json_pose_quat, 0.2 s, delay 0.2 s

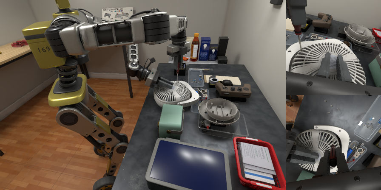R 514 -95 910, 2 0 -100, 96 28 1, 14. L 449 -153 843, 80 -46 -38, -49 -87 0, 16. Base. Camera 184 -796 1271, 15 81 -57, 97 -24 -8
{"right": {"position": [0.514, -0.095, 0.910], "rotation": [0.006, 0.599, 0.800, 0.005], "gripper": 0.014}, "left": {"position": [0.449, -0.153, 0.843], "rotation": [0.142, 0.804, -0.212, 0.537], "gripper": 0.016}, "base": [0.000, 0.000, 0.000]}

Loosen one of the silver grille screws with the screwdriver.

{"right": {"position": [0.514, -0.095, 0.904], "rotation": [0.001, 0.149, 0.989, 0.000], "gripper": 0.001}, "left": {"position": [0.449, -0.150, 0.833], "rotation": [0.138, 0.812, -0.214, 0.525]}}
